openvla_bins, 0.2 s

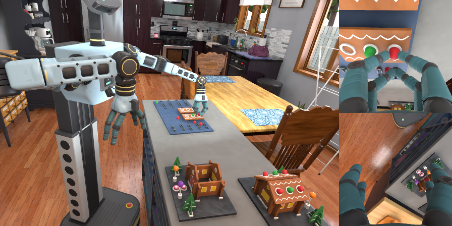R -145 59 692, -8 90 43, 60 -30 74, 112, tips 19 -66 131, 19 66 131, -19 66 131, -19 -66 131. L 210 2 1419, -1 99 11, 96 -2 28, 11, tips 19 11 130, 19 -16 130, -19 -5 130, -19 6 130. Base. Camera 653, 8 -90 -43

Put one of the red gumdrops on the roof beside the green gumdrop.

128 128 128 128 128 128 255 128 128 128 128 128 128 128 128 128 128 128 128 128 128 127 128 128 128 0 128 131 130 128 124 130 128 125 131 128 132 131 128 128 128
